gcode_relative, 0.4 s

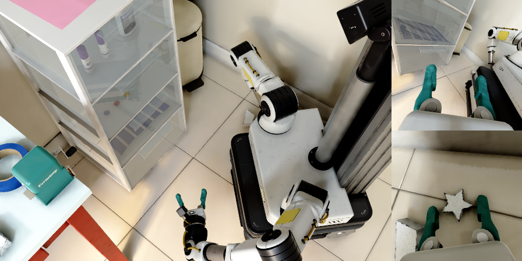R -22 -407 23, -22 -60 -77, -94 33 1, 72. L 399 70 348, -1 -98 -17, -99 -2 14, 72. Camera 398 540 1559, -3 -51 -86, -99 12 -4

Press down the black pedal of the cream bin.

T1 G91 G1 X19.9 Y-16.7 Z28.2 A2.7 B-2.6 C-3.8 S72.0
